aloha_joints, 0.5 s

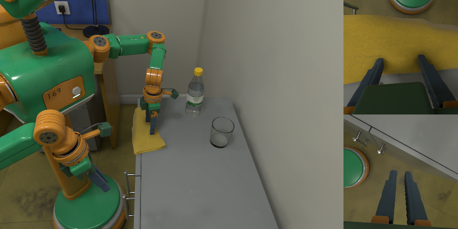R joints 88 35 -63 91 -93 98 -12, 428 -98 159, 20 24 -95, 92 -39 9, 13. L joints 65 75 -74 129 84 -86 -69, 274 224 15, -4 -6 -100, -85 53 0, 59. Torso joints 725. Camera 761 -264 738, -45 57 -69, 76 65 5
[1.133, 1.310, -1.293, 2.254, 1.461, -1.497, -1.197, 0.73, 1.544, 0.610, -1.099, 1.595, -1.615, 1.711, -0.215, 0.16, 0.725]

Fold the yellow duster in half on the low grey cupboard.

[1.132, 1.301, -1.291, 2.180, 1.466, -1.495, -1.266, 0.73, 1.545, 0.605, -1.101, 1.586, -1.617, 1.711, -0.219, 0.16, 0.725]
